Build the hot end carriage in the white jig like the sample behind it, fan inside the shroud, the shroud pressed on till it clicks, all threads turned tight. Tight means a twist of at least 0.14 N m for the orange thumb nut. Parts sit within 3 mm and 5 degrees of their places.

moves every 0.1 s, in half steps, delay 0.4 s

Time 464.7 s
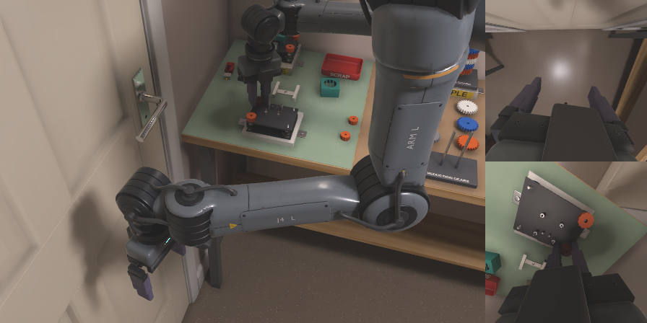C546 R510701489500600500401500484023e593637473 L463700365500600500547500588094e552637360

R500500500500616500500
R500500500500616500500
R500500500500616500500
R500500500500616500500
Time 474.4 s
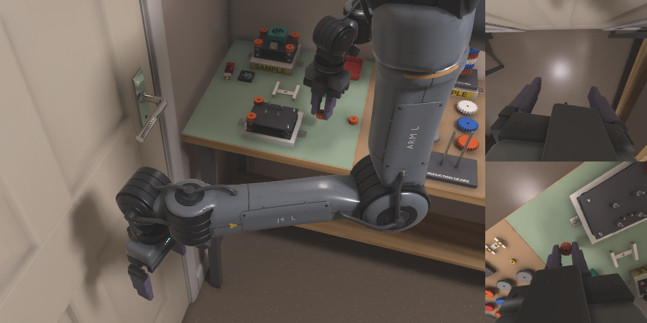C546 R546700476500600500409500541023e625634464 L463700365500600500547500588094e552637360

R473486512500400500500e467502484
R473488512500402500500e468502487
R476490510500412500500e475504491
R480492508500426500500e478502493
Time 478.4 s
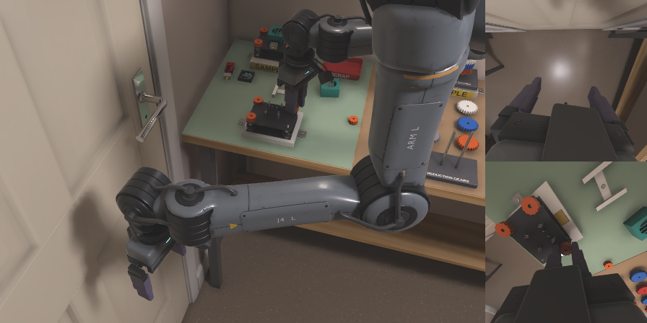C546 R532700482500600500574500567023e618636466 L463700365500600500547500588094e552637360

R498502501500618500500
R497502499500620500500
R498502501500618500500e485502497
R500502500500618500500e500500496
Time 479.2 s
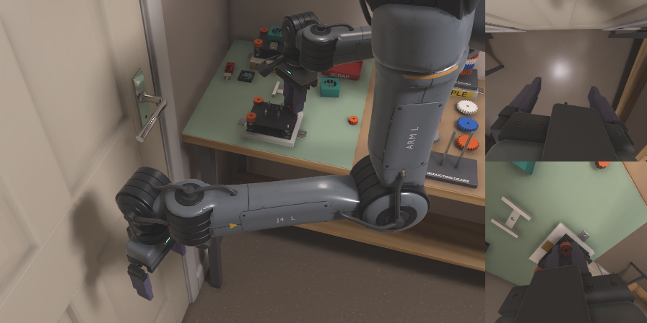C546 R531701482500600500540500408023e610637467 L463700365500600500547500588094e552637360

R501502497500544500500e501498497
hold
hold
hold
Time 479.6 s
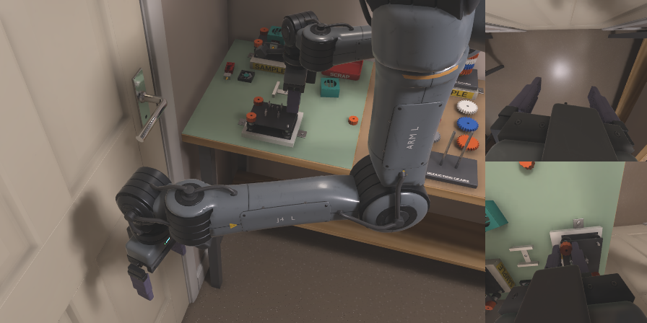C546 R531701482500600500467500405023e609637467 L463700365500600500547500588094e552637360

R500500500500500500500
hold
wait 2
R499500498500500500511
hold
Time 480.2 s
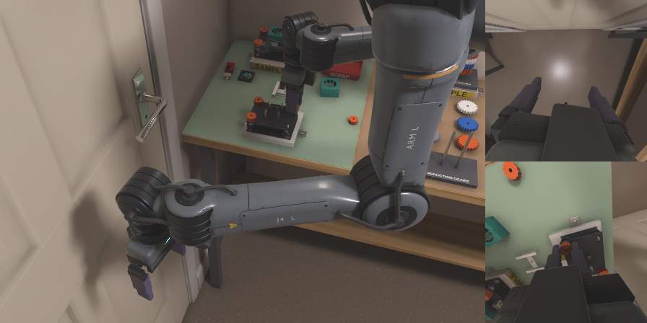C546 R531701482500600500461500408023e610637467 L463700365500600500547500588094e552637360

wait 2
R501494502500488500500
R503480501500460500500
R503474501500430500500
R502484499500406500500
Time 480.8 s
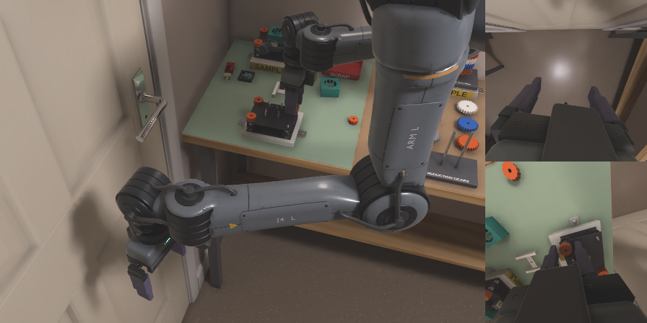C546 R531701482500600500461500408034e610637467 L463700365500600500547500588094e552637360

R501496497500390500500
R499500498500384500500
R500500500500382500500
R500500500500384500500
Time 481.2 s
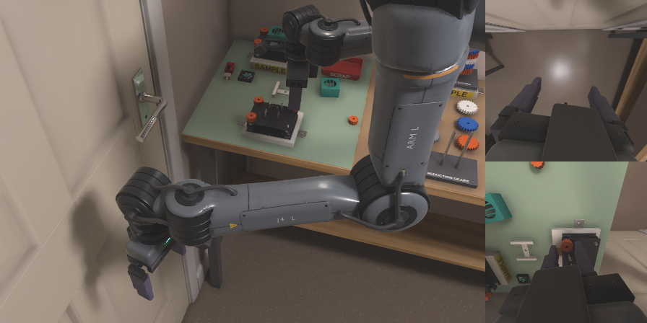C546 R532697482500600500509500400034e614636473 L463700365500600500547500588094e552637360

R500500500498384501500
R500500500498384501500
R500500500500384500500
R500500500500384500500
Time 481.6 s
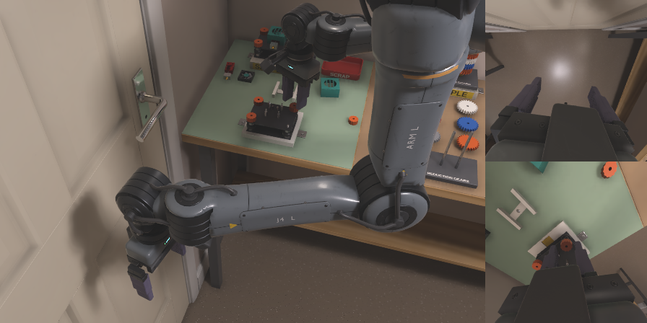C546 R532697482500600501583500445034e618636470 L463700365500600500547500588094e552637360

R500500500500384500500
R500500500500382500500
R500500500500382500500
R500500500500384500500
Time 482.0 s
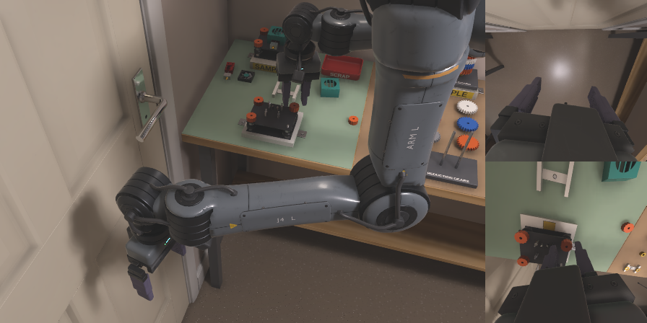C546 R532697482500600500595500530034e620635466 L463700365500600500547500588094e552637360

R500500500500384500500
R500500500500384500500
R500500500500382500500
R499500498500382500500
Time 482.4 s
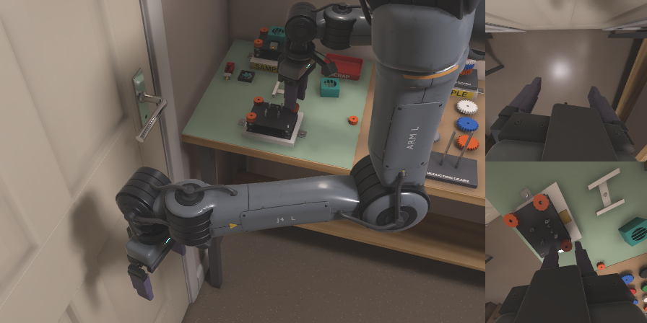C546 R531696482500600500536500593034e620635464 L463700365500600500547500588094e552637360

R500500500500384500500
R500500500500384500500
R500500500500384500500
R500500500502384499500
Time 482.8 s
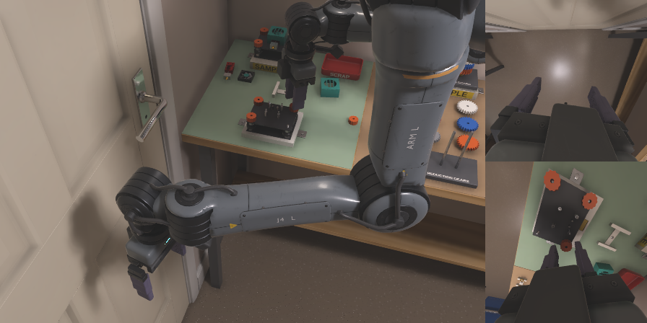C546 R532697482500600500459500591034e618635462 L463700365500600500547500588094e552637360

R500500500502384499500
R498500501499384498500
R500500500499382498500e474502489
R499500498500382500500e489500497
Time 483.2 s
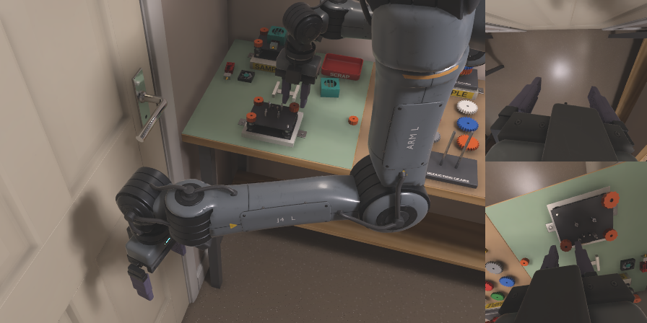C546 R532697482500600500401500515034e613636460 L463700365500600500547500588094e552637360

R503506501500392500500e500500509
R500522500500410500500e509502534
R500528500500434500486e513502547
R501516502500468500500e508500528
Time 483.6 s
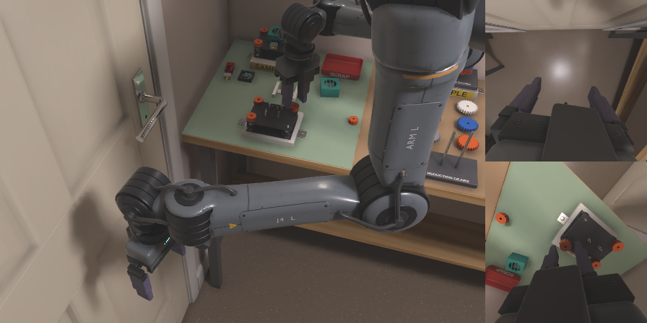C546 R532697482500600500427500432034e608636459 L463700365500600500547500588094e552637360

Re502498508
hold
R500500500500500500500
hold
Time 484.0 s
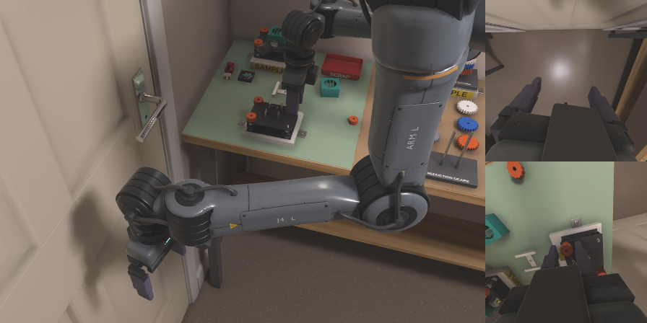C546 R532701482500600500468500405034e610637465 L463700365500600500547500588094e552637360

R500500500500500500495
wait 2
R499500498500530500500
R499500498500564500500
R499500498500590500500
R499500498500608500500
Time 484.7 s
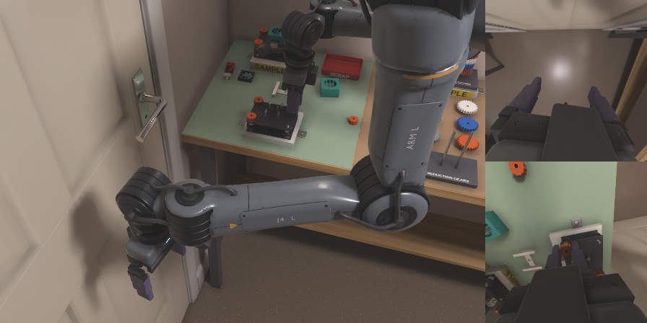C546 R532701482500600500469500405023e610637466 L463700365500600500547500588094e552637360

R499500498500616500500
R499500498500616500500
R499500498500616500500
R499500498500618500500
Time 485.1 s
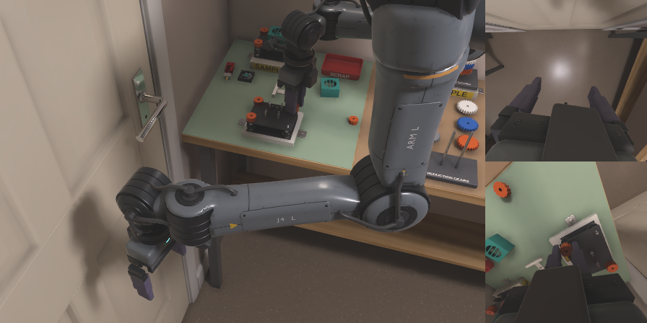C546 R532701482500600500425500434023e614636465 L463700365500600500547500588094e552637360

R499500498500618500500
R499500498500618500500
R497500499500616500500
R497500499500616500500
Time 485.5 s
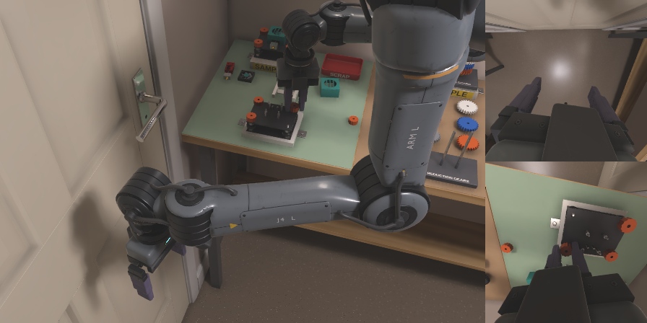C546 R532701482500600500401500517023e618636464 L463700365500600500547500588094e552637360

R497500499500616500500
R497500499501618502500
R497500499501618502500
R497500499500616500500
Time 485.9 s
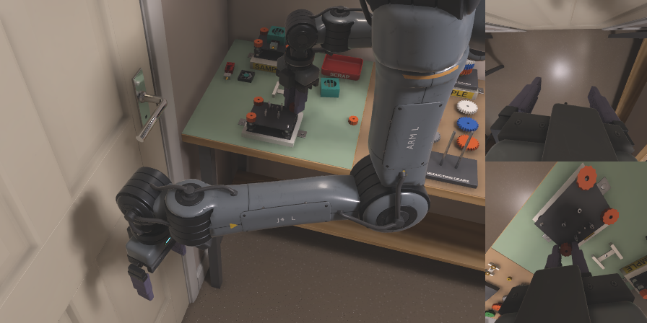C546 R532701482500600500442500582023e619635464 L463700365500600500547500588094e552637360

R497500499500616500500
R497500499500618500500
R498500501501616502500
R498500501501616502500
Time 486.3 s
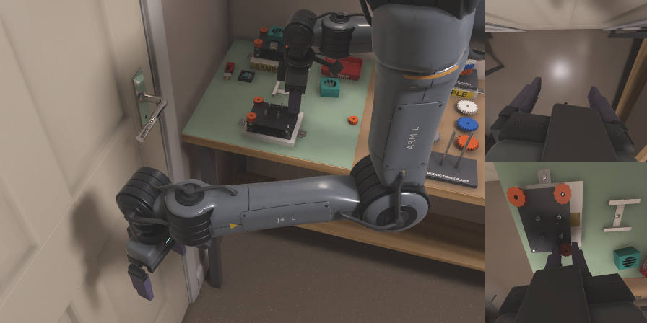C546 R532701482500600500538500592023e619635465 L463700365500600500547500588094e552637360

R498500501500616500500
R497500499500618500500e467504502
R499500498500616500500
R499500498500616500500e475504500
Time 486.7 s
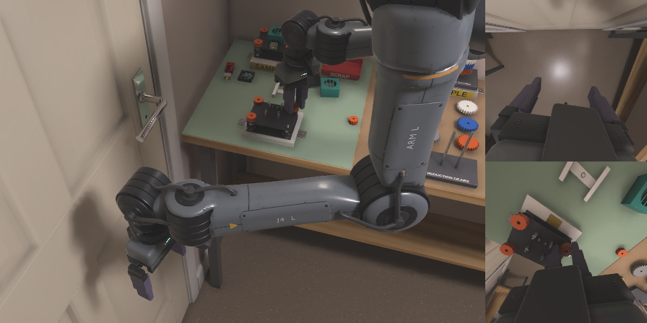C546 R532701482500600500596500528024e616636466 L463700365500600500547500588094e552637360

R498500501500616500500e489502497
R500500500500616500500e499500498
R500500500500616500500e499500498
R499500498500614500500e501502502
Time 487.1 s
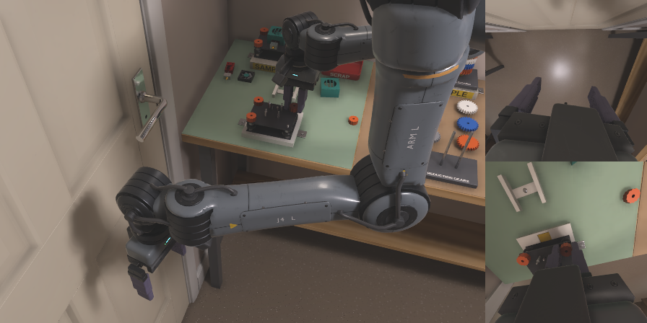C546 R532701482500600500582500442023e610637466 L463700365500600500547500588094e552637360

R500500500500598500500e501500502
R500500500500574500511
R500500500500542500500e497500499
R499500498500514500500
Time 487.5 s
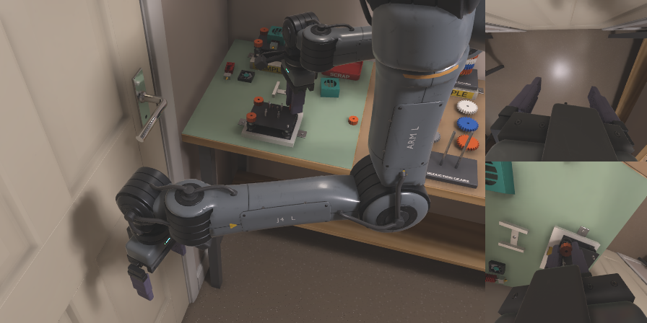C546 R532701482500600500507500400023e610637466 L463700365500600500547500588094e552637360

hold
R498498501500494500500
R499482503500470500500
R501470502500440500500
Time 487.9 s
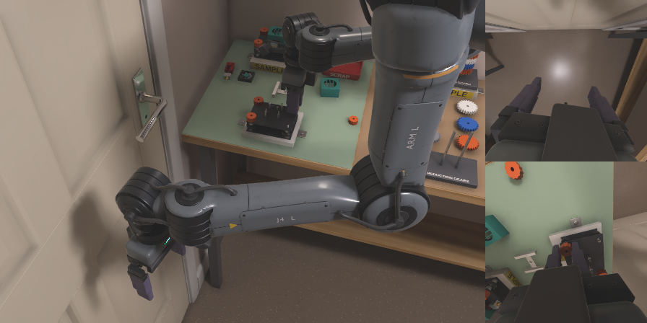C546 R532701482500600500462500408034e609637466 L463700365500600500547500588094e552637360

R501478502500412500500
R501492497500392500500
R501500497500384500500
R500500500500384500500
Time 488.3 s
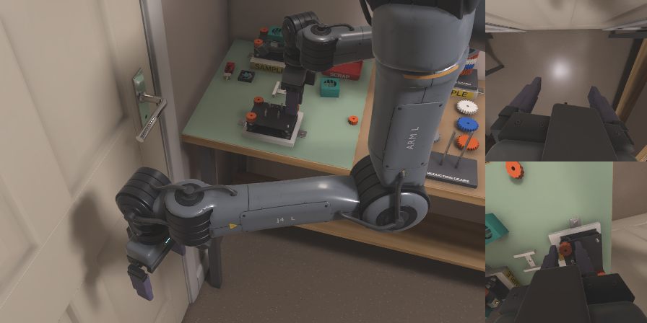C546 R531699482500600500470500404034e610637469 L463700364500600500547500588094e552637360

R498500501498384501500
R500500500498384501500
R500500500500384500500
R500500500500384500500
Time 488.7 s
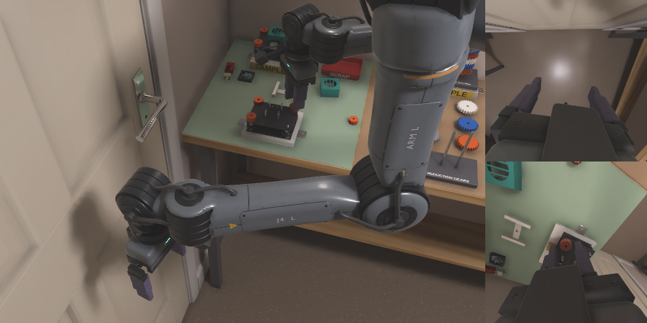C546 R532697482500600500546500411034e615636472 L463700365500600500547500588094e552637360

R500500500500384500500
R502500499500382500500
R500500500500382500500
R498500501500384500500
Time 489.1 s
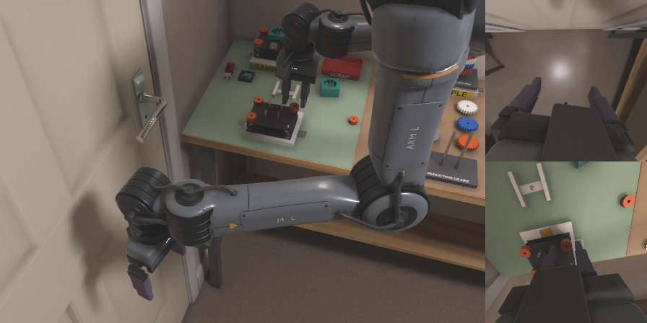C546 R531697482500600500600500491034e619635468 L463700365500600500547500588094e552637360

R500500500500384500500
R500500500500384500500
R499500498499384498500
R500500500499384498500
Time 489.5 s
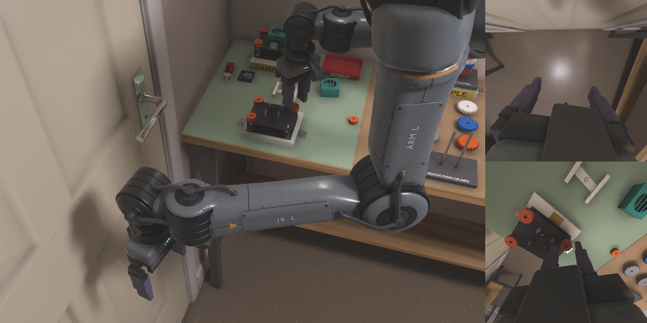C546 R531697482500600500569500572034e620635465 L463700365500600500547500588094e552637360

R500500500500384500500
R500500500500382500500
R500500500500382500500
R500500500500384500500
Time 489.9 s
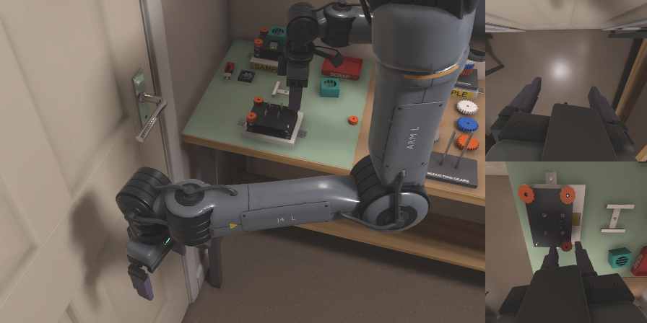C546 R531697482500600500498500600034e619635463 L463700365500600500547500588094e552637360

R500500500500384500500
R500500500499384498500
R500500500499384498500
R499500498500382500500
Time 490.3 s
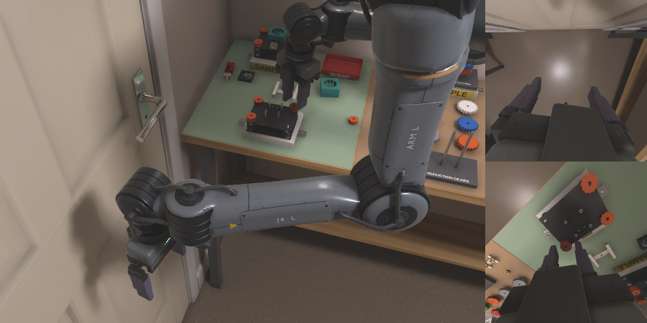C546 R531697482500600500414500552034e615636461 L463700365500600500547500588094e552637360

R500500500500382500500e484502495
R500502500500388500500e494500501
R502518499500404500500e505502527
R500530500500426500486e510502553
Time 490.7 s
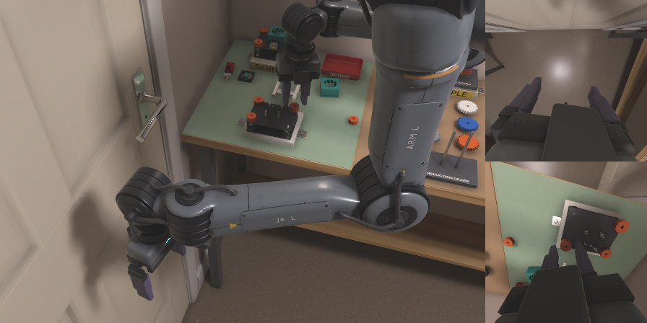C546 R532697482500600500406500466034e609636459 L463700365500600500547500588094e552637360

R501522502500458500500e505500540
Re500498513
hold
hold
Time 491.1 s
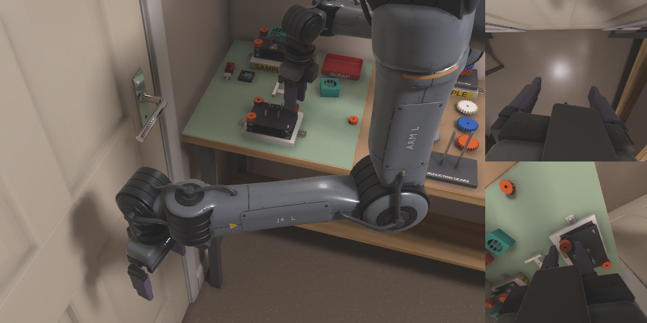C546 R532699482500600500458500409034e610637465 L463700364500600500547500588094e552637360

hold
R500500500500500500495
hold
hold
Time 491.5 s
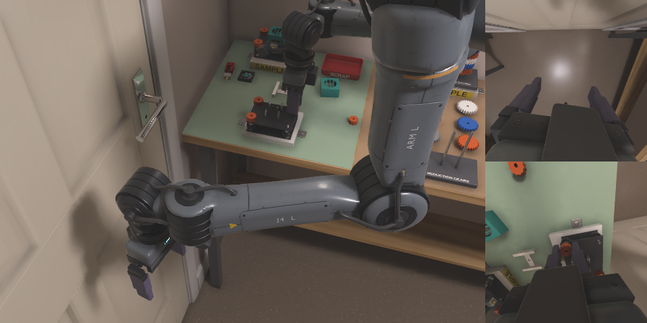C546 R532701482500600500469500405024e610637467 L463700365500600500547500588094e552637360

R500500500500530500500
R499500498500564500500
R499500498500590500500
R499500498500608500500
R499500498500616500500
R499500498500616500500
R499500498500616500500
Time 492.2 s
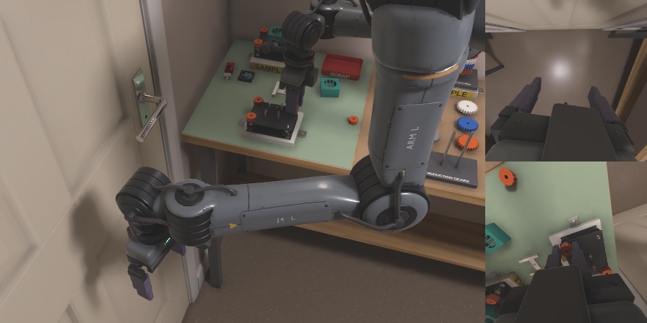C546 R532701482500600500440500420024e612637466 L463700365500600500547500588094e552637360

R499500498500618500500
R499500498500618500500
R499500498500618500500
R497500499500616500500
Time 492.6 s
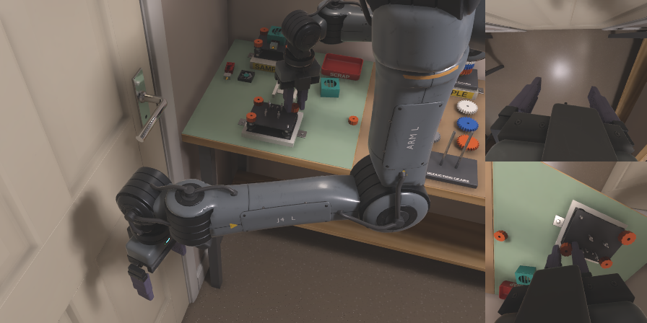C546 R532701482500600500400500494024e617636464 L463700365500600500547500588094e552637360

R497500499501616502500
R497500499501616502500
R497500499500616500500
R497500499500618500500
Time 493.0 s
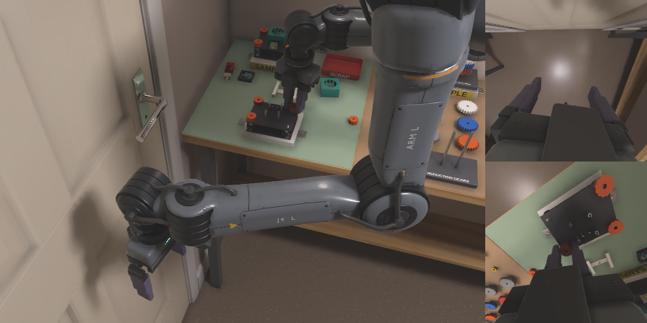C546 R532701482501600500434500575024e619635464 L463700365500600500547500588094e552637360

R497500499501618502500
R497500499501616502500
R498500501501616502500
R498500501500616500500
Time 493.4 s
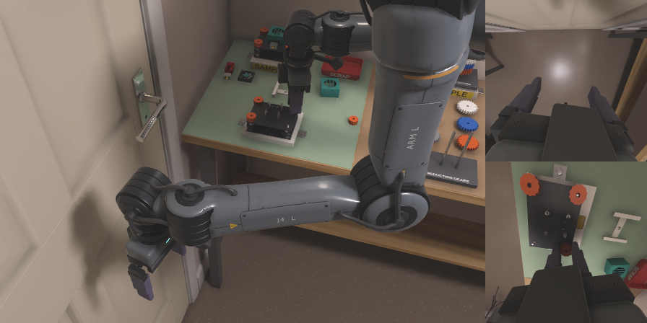C546 R532701482501600500517500599024e619635465 L463700365500600500547500588094e552637360

R498500501500616500500
R497500499500616500500
R498500501500616500500
R498500501500616500500e465504498
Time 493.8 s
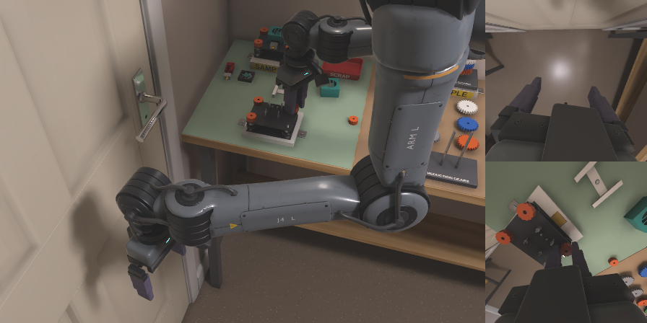C546 R532701482500600500587500549024e617636466 L463700365500600500547500588094e552637360

R499500498500618500500
R499500498500616500500e485502501
R500500500500616500500e499500503
R500500500500616500500e501500502
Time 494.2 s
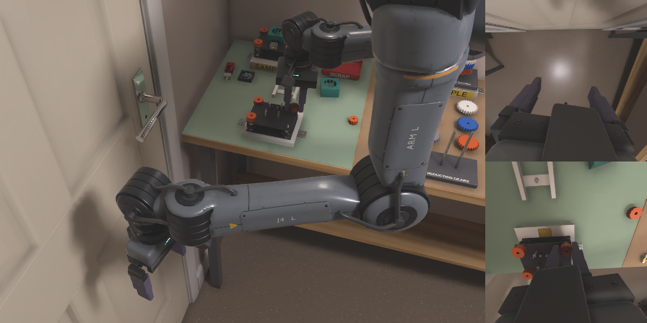C546 R532701482500600500593500462024e612637465 L463700365500600500547500588094e552637360

R500500500500614500500e501498502
R500500500500598500500e503498501
R500500500500576500510
R500500500500542500500
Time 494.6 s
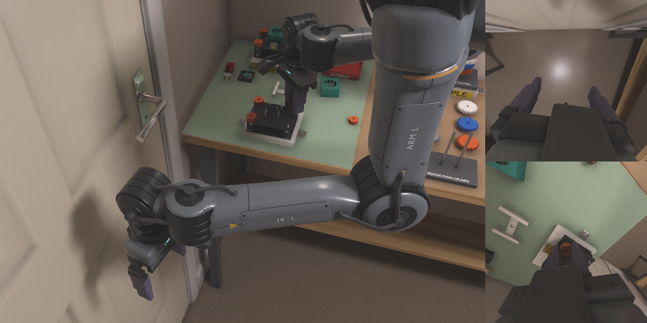C546 R532701482500600500528500404024e609637466 L463700365500600500547500588094e552637360

hold
hold
R500498500500494500500
R500482500500470500500
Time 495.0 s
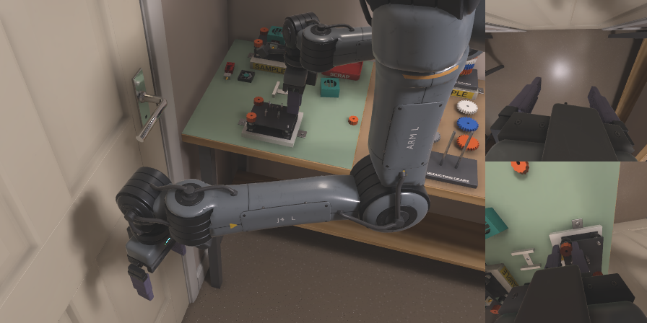C546 R532701482500600500463500407024e609637465 L463700365500600500547500588094e552637360

R498468501500440500500e526496559
R499476503500412500500e528496533
R502492499500392500500e525496496
R501500497500384500500e524496481
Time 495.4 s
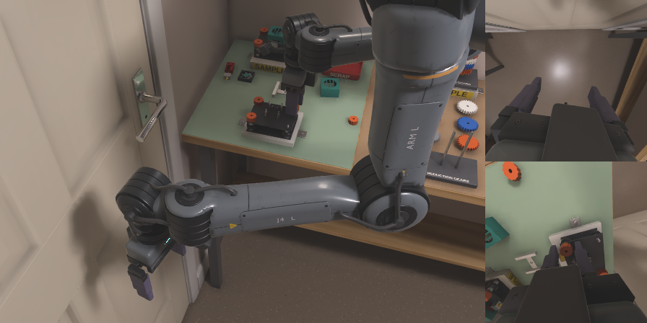C546 R532701482500600500466500406034e610637469 L463700364500600500547500588094e552637360

R500500500500384500500
R500500500500384500500
R500500500500382500500
R500500500500384500500
